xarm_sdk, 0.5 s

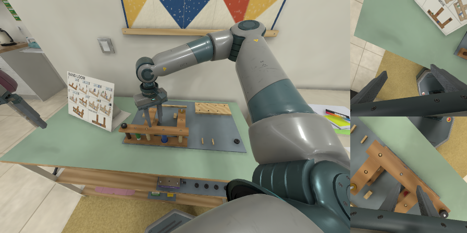R 528 -139 164, 1 1 -100, -5 100 1, 46. L 632 336 252, 0 0 -100, 0 -100 0, 128. Base. Head -28 43. Camera 126 -38 582, 64 -34 -69, -47 -88 0
right.set_servo_cartesian([527.9, -138.7, 163.6, 179.7, 0.4, -177.1])
right.set_gripper_position(306)
left.set_servo_cartesian([631.5, 336.3, 251.7, 179.9, 0.1, 0.1])
left.set_gripper_position(850)
base.move(0.0, 0.0, 0.0)
head.move(-28.0, 43.3)

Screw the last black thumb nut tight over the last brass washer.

right.set_servo_cartesian([457.5, -262.5, 147.3, 180.1, 0.1, -131.6])
left.set_servo_cartesian([631.6, 336.3, 251.6, 180.0, 0.1, 0.1])
